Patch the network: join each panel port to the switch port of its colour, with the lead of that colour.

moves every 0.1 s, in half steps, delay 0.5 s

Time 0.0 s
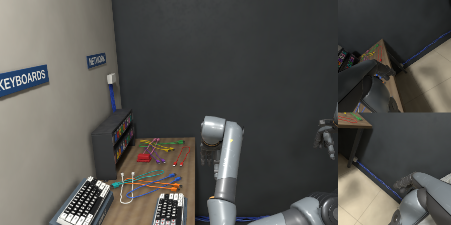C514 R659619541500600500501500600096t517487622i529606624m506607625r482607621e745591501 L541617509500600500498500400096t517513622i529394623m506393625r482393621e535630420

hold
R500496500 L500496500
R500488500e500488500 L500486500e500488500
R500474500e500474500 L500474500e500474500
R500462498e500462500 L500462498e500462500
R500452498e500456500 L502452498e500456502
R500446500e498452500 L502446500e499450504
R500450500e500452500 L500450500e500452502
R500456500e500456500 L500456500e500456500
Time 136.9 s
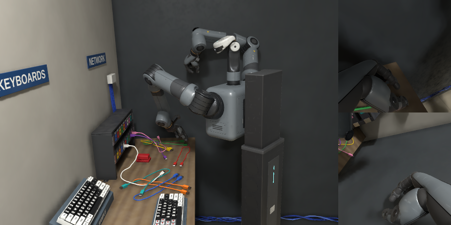C514 R542549712541574554415509552010t525528624i525564624m506544575r487540567e625516710 L522652697553584487485495401009t525472624i525436625m506457575r487460567e484542628

hold
L497506485500512500500
L495514469500524500500
L493522462500530500500
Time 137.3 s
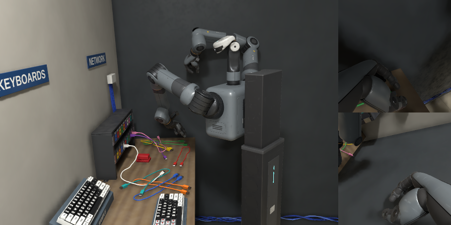C514 R542549713541574553415509552010t525528624i525564624m506544575r487540567e625516710 L521650705553584487484494401009t525472624i525436625m506457575r487460567e489542633

L492528464500530500500e500520510
L496534475500520500500e507520518
L500532490e503522515
L501530496
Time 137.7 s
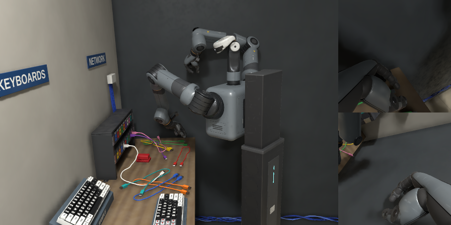C514 R542549713541574553415509552010t525528624i525564624m506544575r487540567e625516710 L521651702552584484478494403009t525472624i525436625m506457575r487460567e488542633

L500522500
L500510500
hold
Li500498500
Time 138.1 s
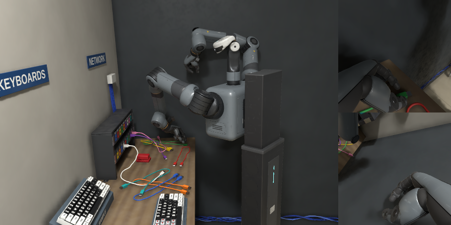C514 R542549712541574553415509552010t525528624i525564624m506544575r487540567e625516710 L519657696548584475462495408009t525472624i525436625m506457575r487460567e488546634

hold
Lt499493500
Lt500492500i499513497
hold
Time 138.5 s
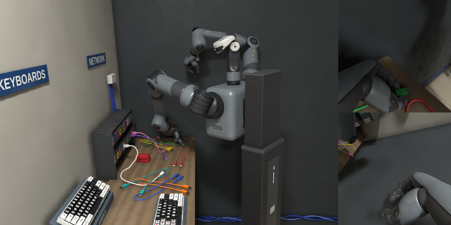C514 R542549712541574553415509552010t525528624i525564624m506544575r487540567e625516710 L519660696549584475462495408009t525472624i525436625m506457575r487460567e487550636

hold
Lt499493499
L500502498t499488498
Lt499485496
Lt499482495
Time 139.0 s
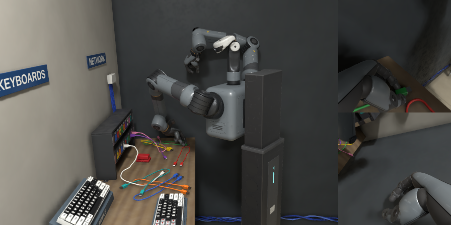C514 R542549712541574553415509552010t525528624i525564624m506544575r487540567e625516710 L519660696549584475462495408003t525467624i525438624m506457575r487460567e487550636

Lt499480493
Lt499479492
hold
hold
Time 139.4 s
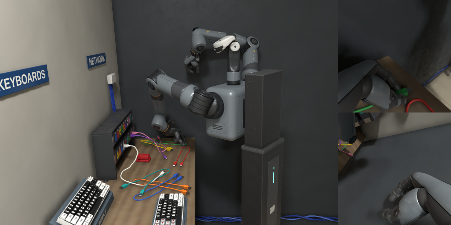C514 R542549712541574553415509552010t525528624i525564624m506544575r487540567e625516710 L519660696549584475462495408002t525467625i525441624m506457575r487460567e487550636

Lt503501500
Lt505503500
L500486500t506503500
L496462499500498500500t504497499
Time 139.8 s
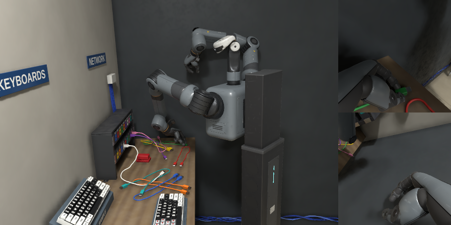C514 R542549712541574554415509552010t525528624i525564624m506544575r487540567e625516710 L519660695549584475462495408000t524464624i525438625m506457575r487460567e487550636

L487440502500486500500t501490499
L479430502500470500500t497484497
L473436503500458500500
L471448503500452500500t496494498
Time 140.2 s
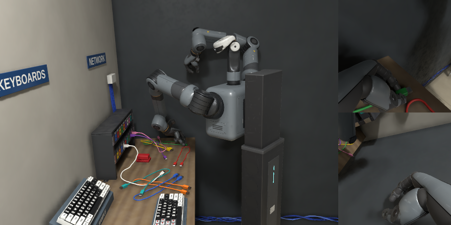C514 R542549713541574553415509552010t525528624i525564624m506544575r487540567e625516710 L519660695549584475462495408003t526469625i525442624m506457575r487460567e487550636

L469460503500450498500t497493497
L465468502500448498500t498490496
L465472502500450500500t500486495
L465474500502450500500t503484494
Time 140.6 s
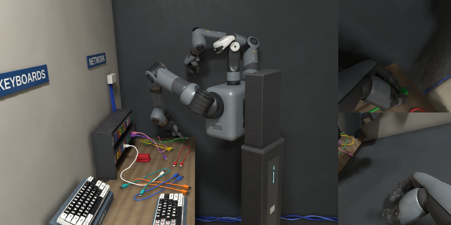C514 R542549713541574553415509552010t525528624i525564624m506544575r487540567e625516710 L516647696552584483477495403002t527467625i525441624m506457575r487460567e487540631

L464478498502450500500t505482494
L462480495500448500500
L462482495500450500500
L465484494502450500500
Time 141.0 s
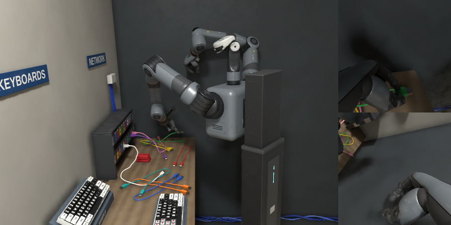C514 R542549713541574553415509552010t525528624i525564624m506544575r487540567e625516710 L509639698555584504515495401002t522467624i525441624m506457575r487460567e485531620

L463488491502450502500
L459488489500448502500e473530459
L459488489500448500500e488516477
L464488487502448500500e494510491
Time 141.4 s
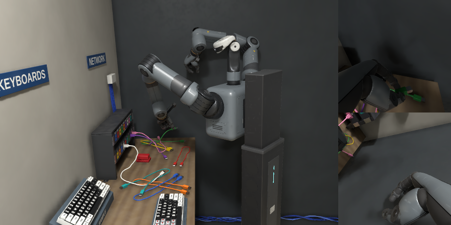C514 R542549712541574553415509552010t525528624i525564624m506544575r487540567e625516710 L501634698549584524551496414000t526463623i525437625m506457575r487460567e481529609

L466492486502448502500
L464492485500450502500
L464494483500450502500
L464494483500448502500
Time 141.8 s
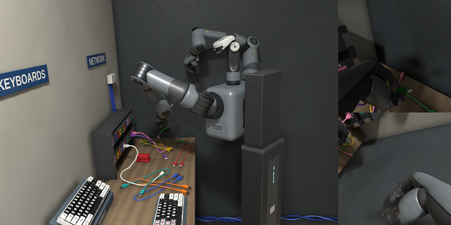C514 R542549712541574553415509552010t525528624i525564624m506544575r487540567e625516710 L492632696536584541579496439000t526463623i525437625m506457575r487460567e473536597

L467496482500448502500
L469498480500450500500e507500530
L469498478500450500500e508500532
L469498478500448502500
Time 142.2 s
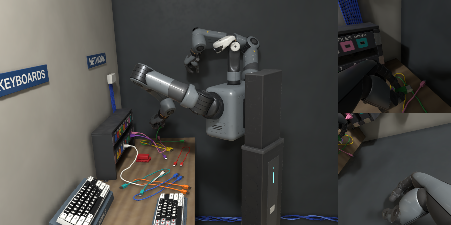C514 R542549712541574553415509552010t525528624i525564624m506544575r487540567e625516710 L484630693518584552596497473000t526462623i525437625m506457575r487460567e472538596

L471500479500448502500
L473502479498450500500
L474502477498450500500
L474502477500448502500
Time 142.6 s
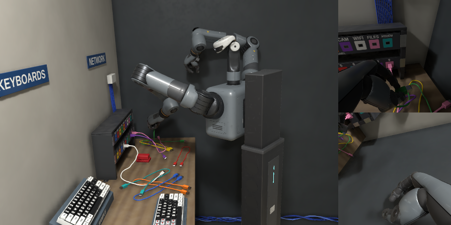C514 R542549713541574553415509552010t525528624i525564624m506544575r487540567e625516710 L476629689496584555599497511000t526462623i525437625m506457575r487460567e473538601

L476504477500448502500
L478506478500450500500
L478506478498450500500
L480508478498450500500
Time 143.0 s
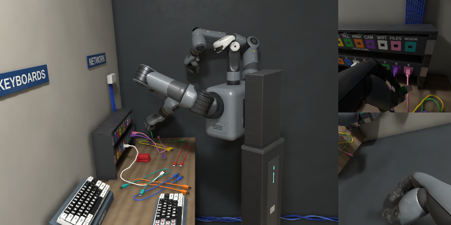C514 R542549713541574553415509552010t525528624i525564624m506544575r487540567e625516710 L470629685478584550590498543000t526462623i525437625m506457575r487460567e474540607

L479510480500450500500
L479512480500448502500
L481514482498448502500
L480516486498450500500
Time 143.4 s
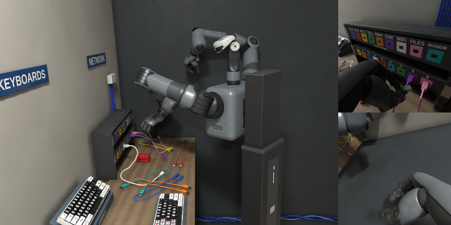C514 R542549713541574553415509552010t525528624i525564624m506544575r487540567e625516710 L463630679459584536564499577000t526462623i525437625m506457575r487460567e474544613

L477520490500460500500
L479520492500474500500
L485512495500488500500
L494504497500496500500
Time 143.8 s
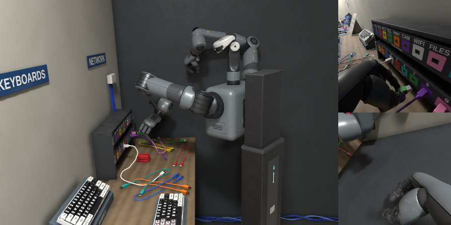C514 R542549712541574554415509552010t525528624i525564624m506544575r487540567e625516710 L458632674448584517530500595000t526462623i525437625m506457575r487460567e474550618

hold
L502500500
Le504494503
L496500501494502497500
